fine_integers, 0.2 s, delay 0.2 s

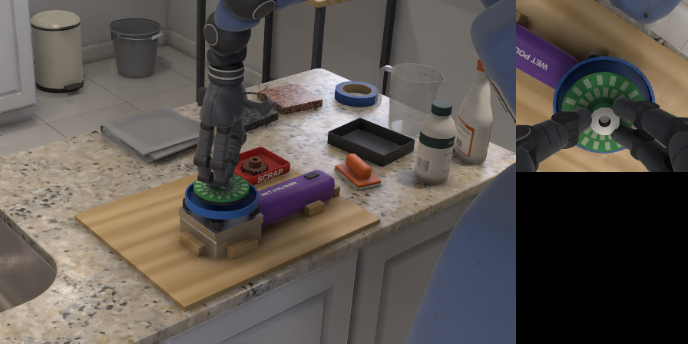R 663 15 1061, 0 0 -100, -44 90 0, 20, tips 0 -22 177, 15 20 177, -15 21 178. Base. Camera -369 880 1784, 65 -60 -47, -66 -75 4
66337,1472,106140,-7055,30568,39,1954,0,-2167,17691,1517,1993,17744,-1517,2080,17826,0,0,0

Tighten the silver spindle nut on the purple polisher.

66212,1481,106123,5534,30945,104,481,0,-1063,17308,1517,1393,17542,-1517,1224,17548,0,1,1
